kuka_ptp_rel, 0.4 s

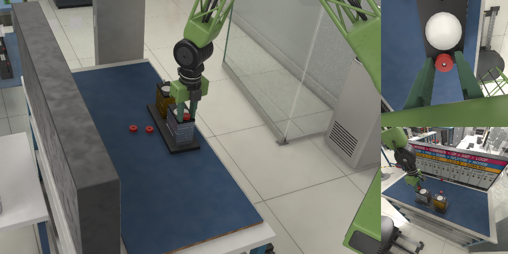R joints -3 45 119 0 16 25, 751 31 132, 0 0 -100, -38 -92 0, 34. Torso joints 813. Base. Camera 181 993 973, 39 -68 -62, -83 -56 9

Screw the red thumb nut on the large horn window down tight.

PTP_REL {A1 0.05, A2 0.00, A3 -0.02, A4 0.51, A5 0.10, A6 -35.55}
